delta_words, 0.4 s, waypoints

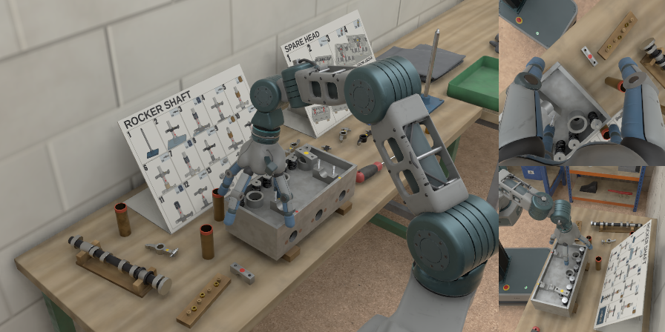R 2 778 969, -14 97 -18, -79 0 61, 160, tips 0 -94 158, 93 0 158, 0 94 157, -94 0 157. Base. Camera 908, -1 57 82, 100 1 0

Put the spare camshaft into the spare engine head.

R left 11 up 59 near 3 tipaway 4 ccw 1 tipleft 1t500506500i494500500m500494500r508500501
